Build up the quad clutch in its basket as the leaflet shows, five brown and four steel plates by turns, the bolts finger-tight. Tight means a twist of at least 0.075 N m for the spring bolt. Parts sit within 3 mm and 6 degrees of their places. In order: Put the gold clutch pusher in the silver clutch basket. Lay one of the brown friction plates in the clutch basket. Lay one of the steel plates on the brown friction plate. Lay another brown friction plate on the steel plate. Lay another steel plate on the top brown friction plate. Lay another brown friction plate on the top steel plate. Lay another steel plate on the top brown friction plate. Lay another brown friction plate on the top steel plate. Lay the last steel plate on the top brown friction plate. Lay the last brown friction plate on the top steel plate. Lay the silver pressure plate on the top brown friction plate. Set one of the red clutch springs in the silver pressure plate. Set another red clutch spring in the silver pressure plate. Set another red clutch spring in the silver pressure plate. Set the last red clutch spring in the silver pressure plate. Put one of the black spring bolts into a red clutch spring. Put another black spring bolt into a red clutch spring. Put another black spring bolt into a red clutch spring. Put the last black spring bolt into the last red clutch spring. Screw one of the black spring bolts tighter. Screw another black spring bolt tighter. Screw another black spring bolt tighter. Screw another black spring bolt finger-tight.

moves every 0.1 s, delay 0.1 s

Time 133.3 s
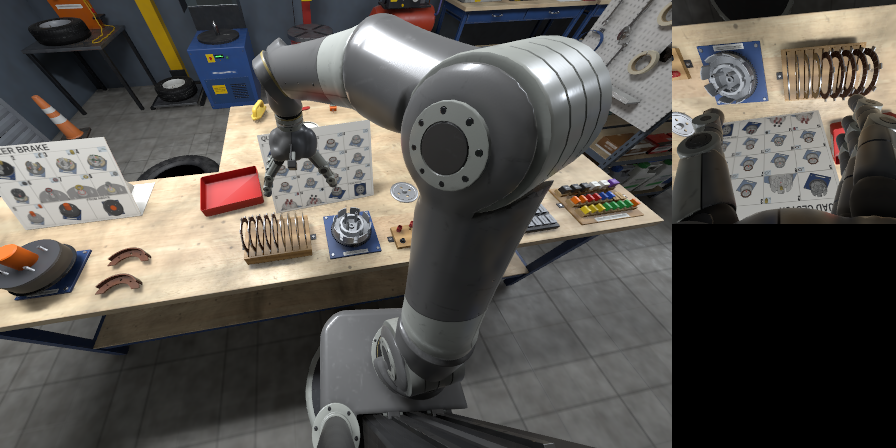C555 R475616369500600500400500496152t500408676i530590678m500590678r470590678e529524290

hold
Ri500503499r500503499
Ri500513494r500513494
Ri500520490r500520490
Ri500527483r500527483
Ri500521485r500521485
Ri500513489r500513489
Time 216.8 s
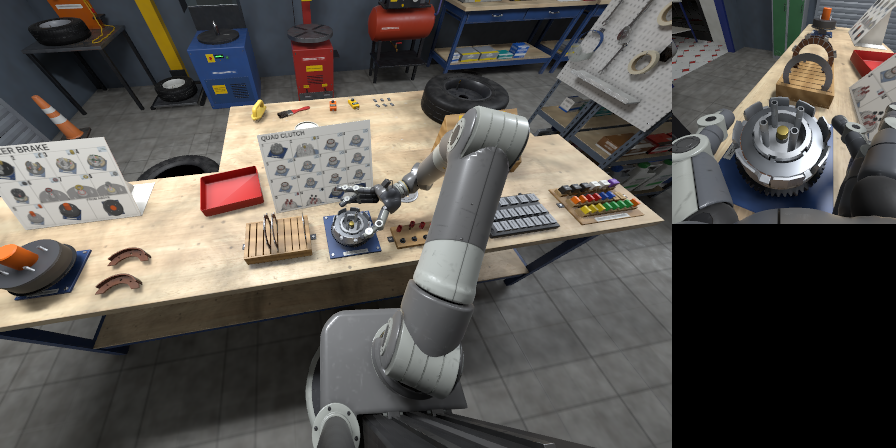C555 R517661371415532459457500590131t500422676i530624657m500576678r470616665e566562339

R499488499r500505496
R498477499500500499500t500496500m500504500r500505496
R491468497502501494500t500492500m500510500r500505495
R483466495503501489500t500492500
R477472494504501485500t500494500r500504496
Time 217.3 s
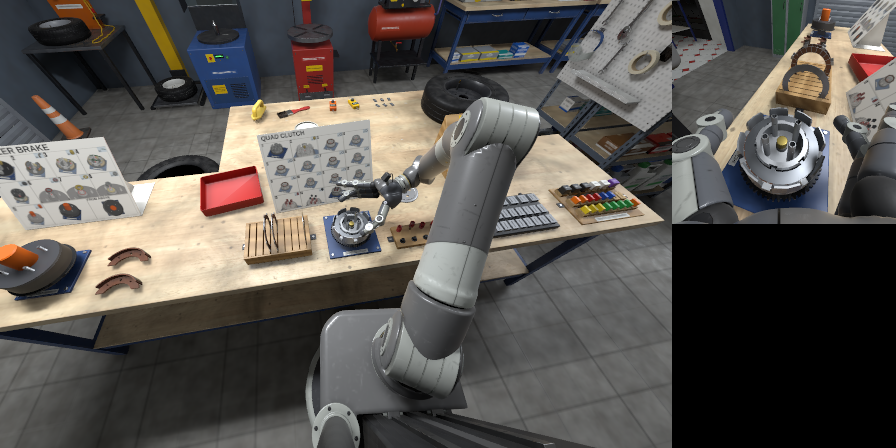C555 R515652371415536460458501591139t500418676i530624657m500581678r470622660e562554333

R476481494505501483500
R475486494506501483500
R475489493506501483500
R474490493506502483500
R474490493506502483500r500505496
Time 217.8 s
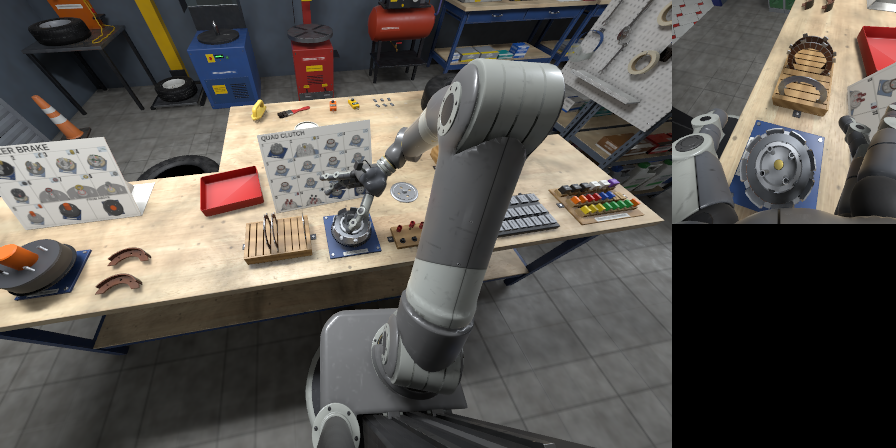C555 R501642367432566468462505592150t500412676i530624657m500586678r470621660e542533311

R475490493506501483500
R475490493506501483500r500503497
R474491493505502483500
R474493493505502483500
R474494493506501483500
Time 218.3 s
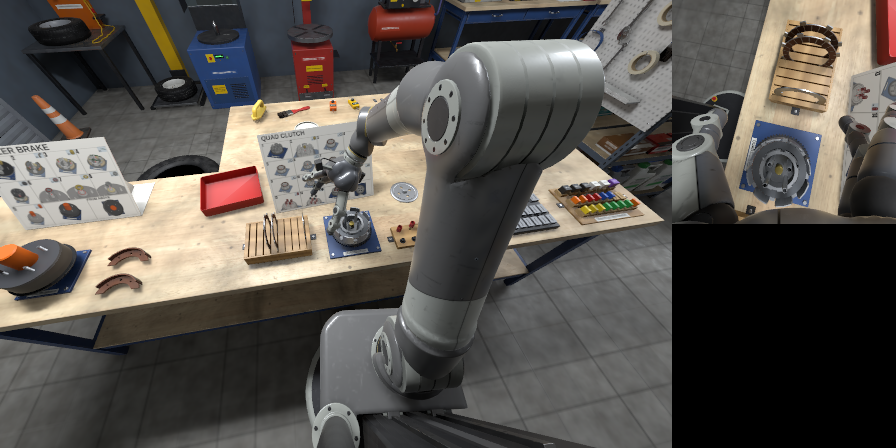C555 R487638364456587477467508594150t500412676i530624657m500586678r470625657e533526295

R474494494506501483500
R474495494506502483500
R474497494506502483500
R475497493506501483500
R475498494506501483500
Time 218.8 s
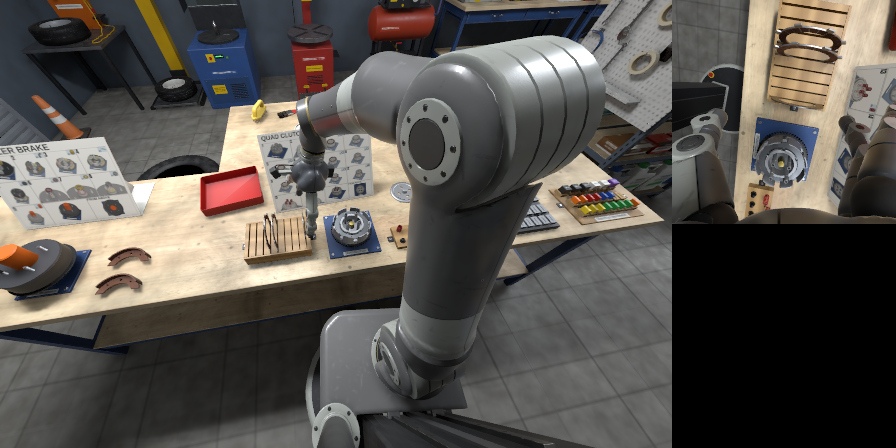C555 R475636361483598487472507596150t500412676i530624657m500586678r470625656e527525290

R475499494506501482500
R474500494505501482500
R474500494505502483500
R475500494506502483500
R475500494506501483500
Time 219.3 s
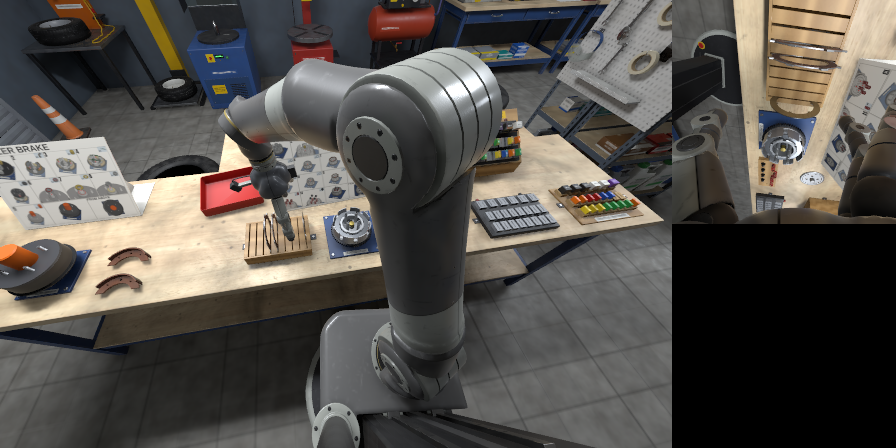C555 R460635357519598499478505597150t500412676i530624657m500586678r470625656e511529295

R474500494505501482500e459518508
R474502494505501482500
R474505493505501483500
R476515493505501485500
R478524495504501488500
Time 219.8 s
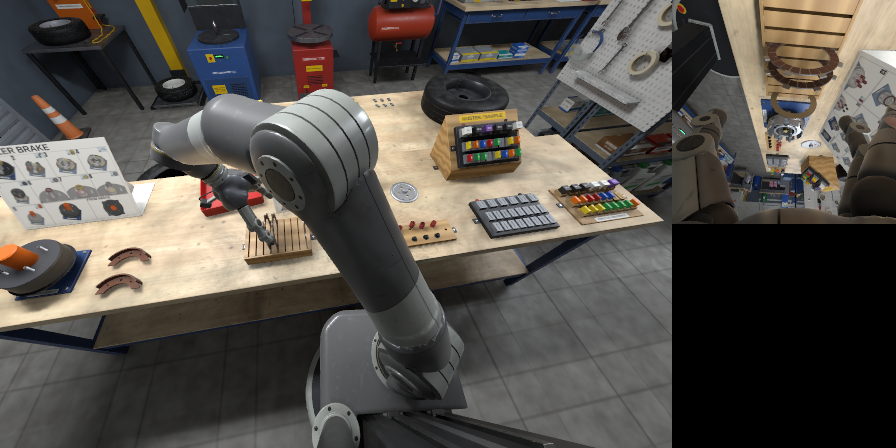C555 R448635355546588507482502598150t500412676i530624657m500586678r470625656e493539298

R485526497502501493500
R492521498
R498511499500499500500
hold
hold
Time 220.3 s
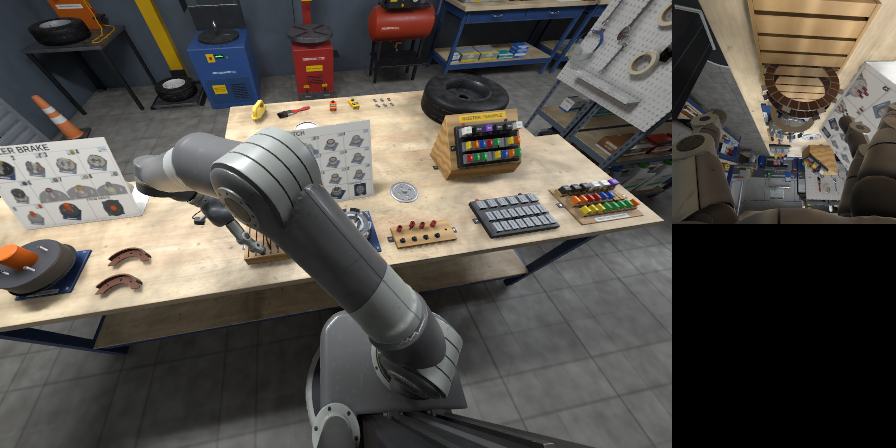C555 R441646353556582510483500599150t500412676i530624657m500586678r470625656e480549301

hold
hold
hold
R500509500
R501517501500501500500
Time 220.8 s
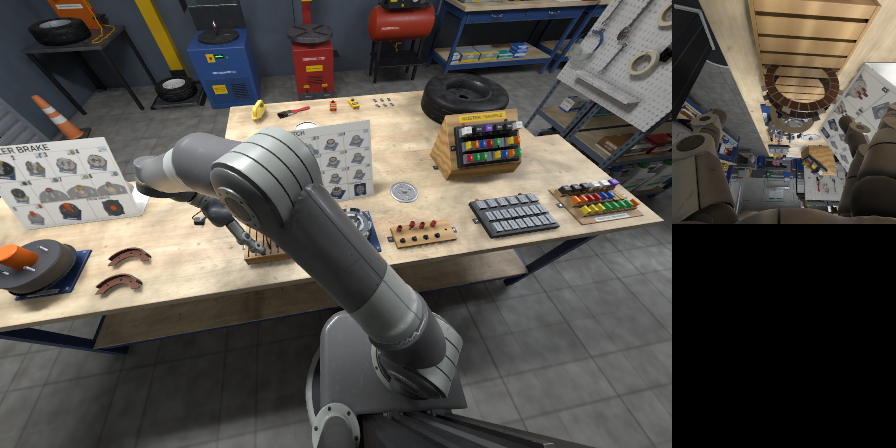C555 R441646353556582510483500598150t500412676i530624657m500586678r470625656e480549301

R501519501
R500517501
R500516503500500500500
R499514506
R499513507
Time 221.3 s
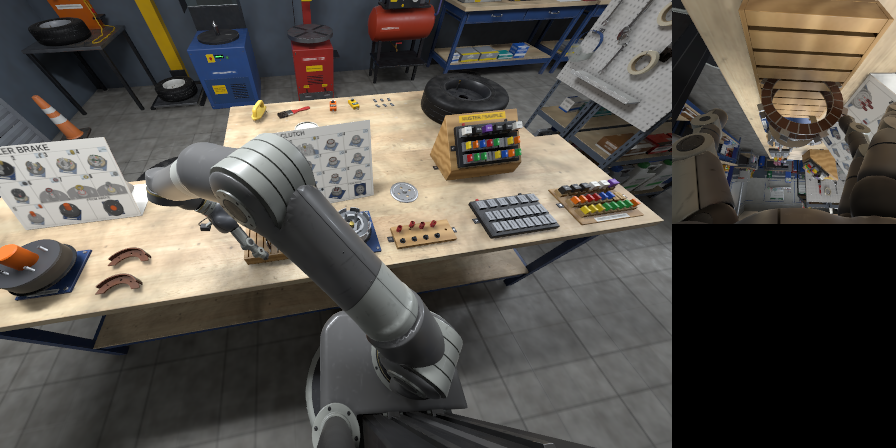C555 R441656354557582509484500599152t500412676i530624657m500587678r470625656e477554304

R499512507
R498506511m500498500
R498503515m500498501
R499509511
R500515503
